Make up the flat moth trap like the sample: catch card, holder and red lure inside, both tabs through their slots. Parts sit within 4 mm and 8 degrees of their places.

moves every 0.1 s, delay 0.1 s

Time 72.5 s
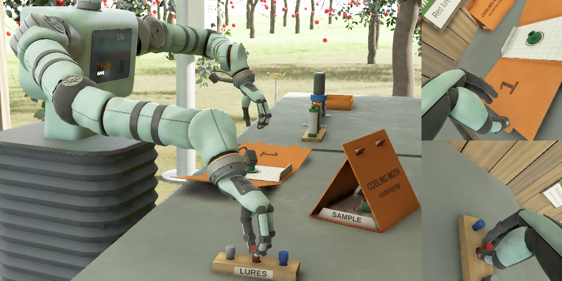C511 R518585486505599491554490416008t513528604i518549605m504550605e437537544 L528574689500600500430500571032t512483604i518437606m504438605e494524777

R499463507
R499468520500498500500
R500482538500495500500t501506499i500497499m500498500e483499492
R500493549500493500500t501510497i499494498m500497499
R500498553501492500500t501513496i499493497m500496498
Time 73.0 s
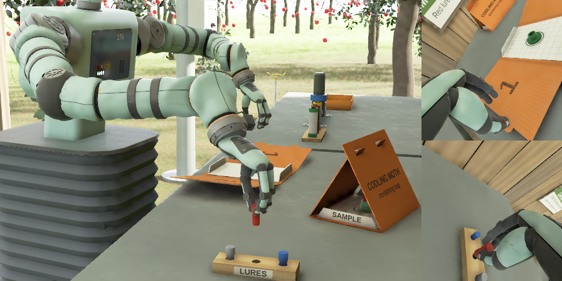C511 R518572498506599491558489419009t513528604i518549605m503550605e431534540 L528574689500600500430500571032t512483604i518437606m504438605e494524777

R501500553501492500500t501511496
R501500553501493501500t501510497i500493498
R500499553501493501500i500494498
R500499554501493500500
R501499554501493500500t501509497
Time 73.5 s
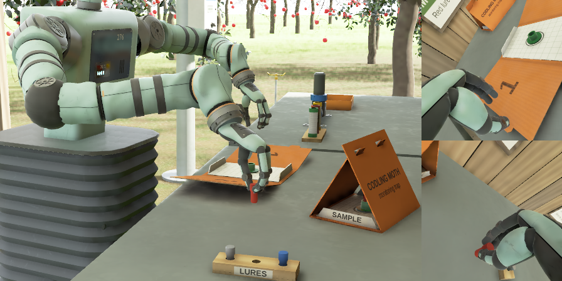C511 R519571527507599492568489428007t513529604i518548605m503549604e425537539 L528574689500600500430500571032t512483604i518437606m504438605e494524777

R501500553501492500500t501508498i499495499
R501500553501492500500
R501500553501493501500m500497499e514506508
R501499553500493501500t501507498i500496498
R501498552500493500500t500505499i500497499
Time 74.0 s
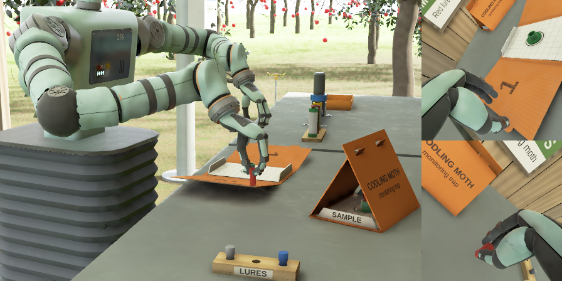C511 R520572556508599493578490438007t513529604i518548605m503549604e430542543 L528574689500600500430500571032t512483604i518437606m504438605e494524777

R500498552501493500500t500503499i500498499m501498499
R500499552501493500500
R501499552500493500500t500502499i499499499
R500499552500493500500m500499500
R500498552501492500500t500505499i500498500m500498500
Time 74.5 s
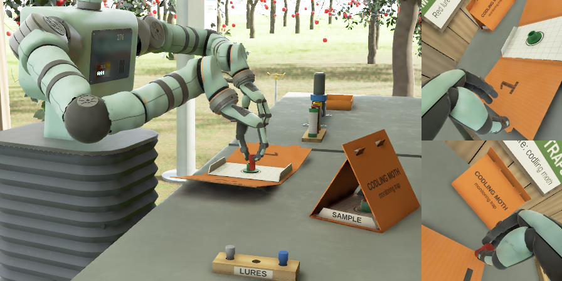C511 R521572585509599494585490449009t513527604i518548605m504549604e440547551 L528574689500600500430500571032t512483604i518437606m504438605e494524777

R501498552501492500500t501509498i500496499m500497499e524504522
R500499552500493500500t501510497i500494498m500496498e524503525
R500499552500493500500t501508498i499495498
R500498552501493500500t500505499i499497499m500497499
R500499551501493500500t500504499
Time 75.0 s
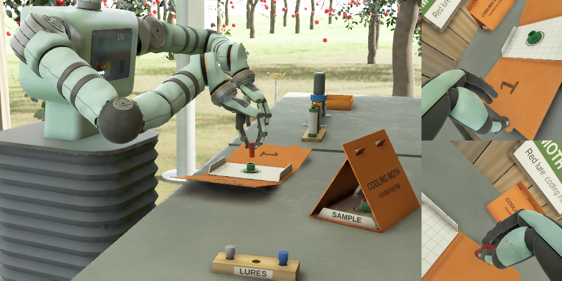C511 R522572614509599495592490461007t513529604i518548605m503549605e453550564 L528574689500600500430500571032t512483604i518437606m504438605e494524777

R500500549501493500500t500504499i500498500
R500505546500493500500t500503499i500499500m500498499
R499512534500495499500t500502499m500499499
R499521517t500501500m500499500e501504508
R498520504501499500500t500501500i500500499m501500500e498504500
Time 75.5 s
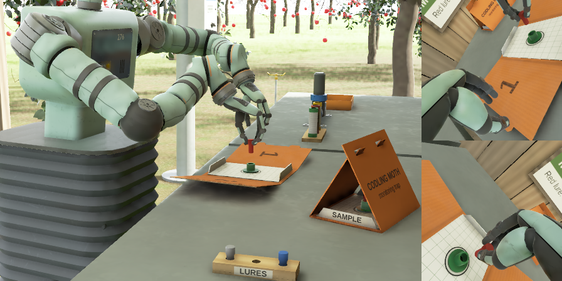C511 R523576637510599496595490471009t513527604i518549606m503549605e462553581 L528574689500600500430500571032t512483604i518437606m504438605e494524777

R498509499
hold
Rt500503499i500499500
R499498500t500504499m500498499
R500499500500500502500i500498500
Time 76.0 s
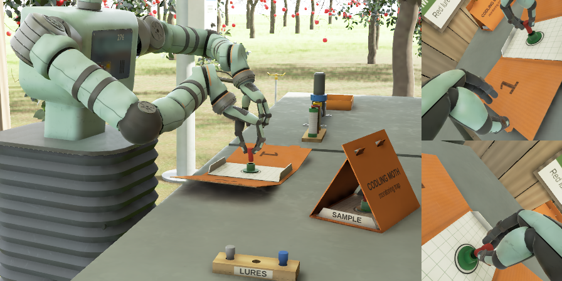C511 R523581637509600497595490472010t513527604i518549605m504550605e461554581 L528574689500600500430500571032t512483604i518437606m504438605e494524777

R501500499499500505500t500504499
R501502499499500505500
R500505499t500503499
R498508499
R497510499
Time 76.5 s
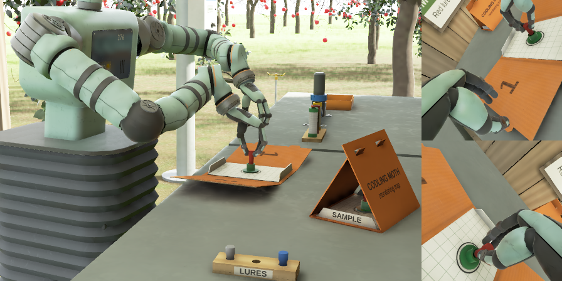C511 R524583637504600496596495472009t513528604i518549605m504550605e462553582 L528574689500600500430500571032t512483604i518437606m504438605e494524777

R498507499
hold
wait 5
R498499499
hold
hold
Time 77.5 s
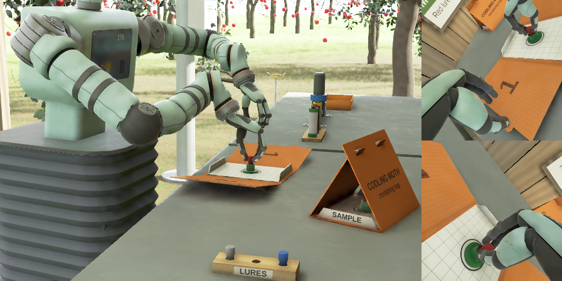C511 R523586637504600496596495472009t513528604i518549605m504550605e461555582 L528574689500600500430500571032t512483604i518437606m504438605e494524777

R499498499
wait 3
R499499500
R499499501
R499498501
R499498501
hold
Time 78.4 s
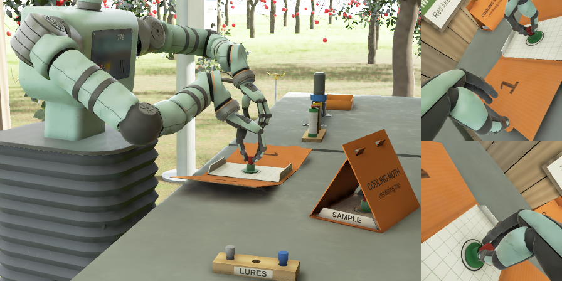C511 R524586637504600496596495472009t513528604i518549605m504550605e461555582 L528574689500600500430500571032t512483604i518437606m504438605e494524777

hold
hold
Rt500502500i500499500m500499500 L501502504500493500500t500502500i500498500m500498500
Rt499500500i500499500m500499500 L505507508500485500500
Rt500499500i500501500m500501500 L506509510500482500500i500499500
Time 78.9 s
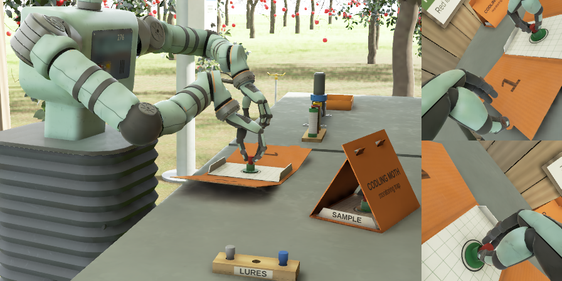C511 R524586638504600496596495472010t513527604i518549605m504550605e461555582 L529575690500600500425500566034t512484604i518437606m504437605e494524778

R499496499t500498500i500502500m500502500 L505508510500483500500
R498491499t500498500i500503500m500503500 L505508509500483500500
R497485498t500497500i500504500m500503500 L505508509500483500500
R493480490500501501500t500492500i500510500m500509500 L505508508500484500500
R486477479500502501500t500490500i500512500m500511500e495495483 L504506507501487500500
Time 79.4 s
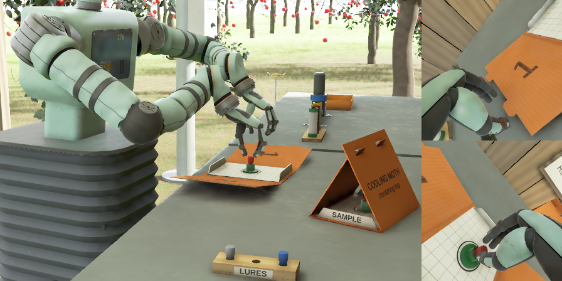C511 R523581637504600496596496472016t512524605i518552605m504553605e462554582 L533581696500600499407500538036t512485604i518436606m504436605e493529777

R479484468501503500500i500510500e486499473 L502502504501492500500
R474492460501504500500m500505500e478503467
R472496457501505501500
R472497457500505501500m500501500
R472497457500504501500 L499499500
